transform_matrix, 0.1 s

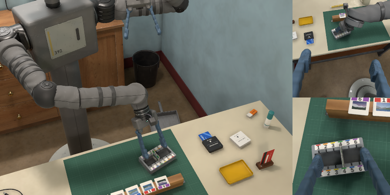R 668 66 70, 50 0 -87, -1 -100 0, 80. L 365 228 405, 61 -30 -73, -55 -83 -12, 124. Camera 1311 -479 1170, -57 44 -69, 60 80 1
right matrix: 0.866 -0.005 0.500 0.668 -0.004 -1.000 -0.003 0.066 0.500 0.001 -0.866 0.070; gripper: 0.080
left matrix: 0.568 -0.551 0.611 0.365 -0.475 -0.826 -0.303 0.228 0.672 -0.118 -0.731 0.405; gripper: 0.124

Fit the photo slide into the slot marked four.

right matrix: 0.866 -0.007 0.499 0.653 -0.005 -1.000 -0.004 0.065 0.499 0.001 -0.866 0.126; gripper: 0.110
